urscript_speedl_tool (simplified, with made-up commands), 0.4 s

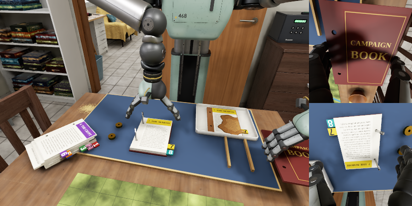R -9 396 534, -1 100 0, -98 -1 19, 126, tips 0 -91 135, 23 87 139, 0 86 139, -23 87 139. L 382 386 337, -4 100 1, 98 4 -21, 126, tips 0 79 143, 23 -72 146, 0 -71 146, -23 -71 146. Base. Camera 506, 0 54 84, 100 1 0

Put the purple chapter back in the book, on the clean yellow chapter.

right: speedl(in_tool([0.001, 0.000, -0.011, 0.00, 0.00, 0.00]), a=5)
right: rq_move(0)
right: set_thumb([0.000, 0.005, 0.003])
right: set_index([0.000, 0.000, 0.000])
right: set_middle([0.000, 0.000, 0.000])
right: set_ring([0.000, 0.000, 0.000])
left: speedl(in_tool([0.000, 0.000, 0.000, 0.00, 0.00, 0.00]), a=5)
left: rq_move(18)
left: set_thumb([0.000, 0.000, 0.000])
left: set_index([0.000, 0.000, 0.000])
left: set_middle([0.000, 0.000, 0.000])
left: set_ring([0.000, 0.000, 0.000])
set_base([0.000, 0.000, 0.000])
